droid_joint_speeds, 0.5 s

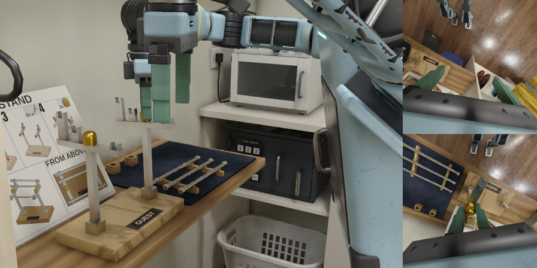R joints 101 33 -83 97 93 -96 44, 466 -139 233, -2 2 -100, -35 94 2, 25. L joints 140 51 -106 127 -62 88 -108, 321 206 334, 0 0 -100, 0 100 0, 110. Torso joints 505. Base. Camera 181 787 462, 16 -95 -28, -98 -17 2

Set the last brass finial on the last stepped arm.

[0.03, 0.00, -0.02, 0.01, 0.01, 0.01, 2.06, 1.00, 0.01, 0.00, 0.01, 0.00, 0.01, 0.01, 0.01, 0.00, -0.003, 0.000, 0.000, 0.000]
